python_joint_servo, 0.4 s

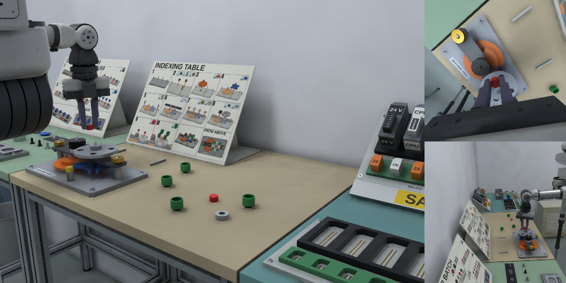R joints -95 105 91 102 75 86 105, 607 343 131, 0 0 -100, 93 -37 0, 19. Torso joints 596. Base. Camera -25 -594 368, 75 61 -26, 63 -78 -2
arm.servo_j([-1.659, 1.834, 1.584, 1.781, 1.316, 1.501, 1.836])
arm.gripper.move(0.019)
torso.move(0.596)
base.move(0.000, 0.000, 0.000)

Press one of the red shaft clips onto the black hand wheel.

arm.servo_j([-1.710, 1.811, 1.604, 1.740, 1.342, 1.498, 1.929])
arm.gripper.move(0.010)
